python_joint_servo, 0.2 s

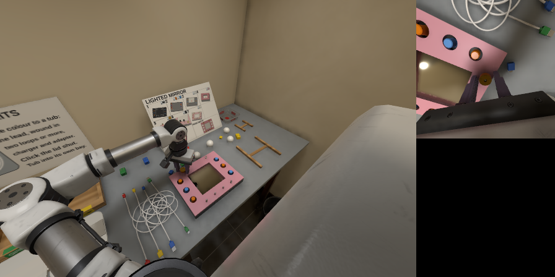R joints -30 94 89 118 87 88 144, 621 -207 50, 1 0 -100, 79 62 0, 35. Torso joints 574. Base. Head -38 40. Camera 237 -52 575, 60 -47 -65, -62 -79 0
arm.servo_j([-0.531, 1.638, 1.560, 2.058, 1.516, 1.544, 2.519])
arm.gripper.move(0.035)
torso.move(0.574)
base.move(0.000, 0.000, 0.000)
head.move(-0.665, 0.706)

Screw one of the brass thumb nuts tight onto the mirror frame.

arm.servo_j([-0.528, 1.656, 1.571, 2.056, 1.506, 1.531, 1.995])
arm.gripper.move(0.038)
